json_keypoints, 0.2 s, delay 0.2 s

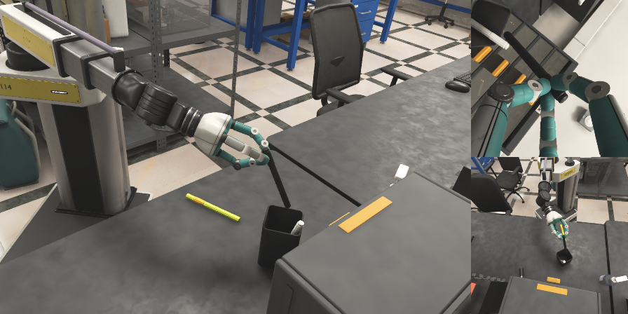R 482 725 269, 15 94 -31, -4 32 95, 4, tips 0 -7 144, 11 3 145, -11 3 145. Camera 1168 707 746, -82 -5 -58, -10 99 6
{"arm": {"points": [464.8, 612.3, 306.8, 482.8, 721.2, 258.3, 481.9, 728.8, 280.7], "thumb": [0.0, -6.9, 143.8], "index": [10.8, 3.1, 144.8], "middle": [-10.8, 3.3, 144.7]}}

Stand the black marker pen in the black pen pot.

{"arm": {"points": [468.3, 649.4, 281.8, 484.2, 744.4, 209.0, 484.5, 758.6, 232.8], "thumb": [0.0, -6.4, 143.6], "index": [-14.1, -0.2, 128.8], "middle": [14.0, 0.9, 129.6]}}
